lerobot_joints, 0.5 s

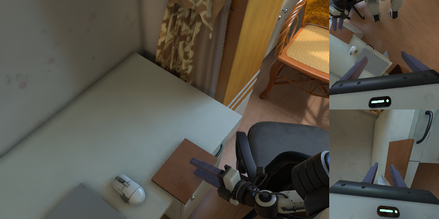R joints -59 3 10 133 -63 -41 -3, 239 -466 828, 62 -68 -38, -27 27 -93, 46. L joints 132 -7 -105 57 135 -97 62, 434 -70 1192, 0 0 -100, 0 100 0, 128. Torso joints 375. Camera 387 -19 1777, -6 -59 -80, -100 10 0
{"right_j1.pos": -59.1, "right_j2.pos": 3.2, "right_j3.pos": 9.5, "right_j4.pos": 133.3, "right_j5.pos": -63.3, "right_j6.pos": -41.0, "right_j7.pos": -3.3, "right_grip.pos": 36, "left_j1.pos": 131.6, "left_j2.pos": -7.1, "left_j3.pos": -104.9, "left_j4.pos": 57.3, "left_j5.pos": 135.0, "left_j6.pos": -97.4, "left_j7.pos": 61.8, "left_grip.pos": 100, "t1.pos": 374.6}

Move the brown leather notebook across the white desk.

{"right_j1.pos": -61.2, "right_j2.pos": 3.7, "right_j3.pos": 7.8, "right_j4.pos": 133.2, "right_j5.pos": -68.5, "right_j6.pos": -39.6, "right_j7.pos": 2.2, "right_grip.pos": 36, "left_j1.pos": 131.7, "left_j2.pos": -7.2, "left_j3.pos": -104.9, "left_j4.pos": 57.1, "left_j5.pos": 135.1, "left_j6.pos": -97.5, "left_j7.pos": 61.7, "left_grip.pos": 100, "t1.pos": 373.8}
